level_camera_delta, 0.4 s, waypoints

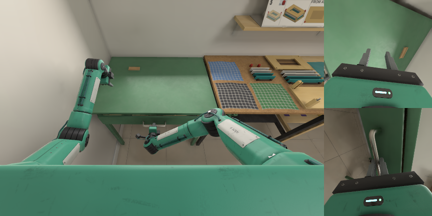R -55 807 405, 1 50 87, 1 -87 50, 12. L -344 594 632, 1 91 42, 1 -42 91, 45. Base. Head 0 55. Camera 1502, 0 82 57, 100 0 0

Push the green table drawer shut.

R501500510500500500497 L500500500 B500500500
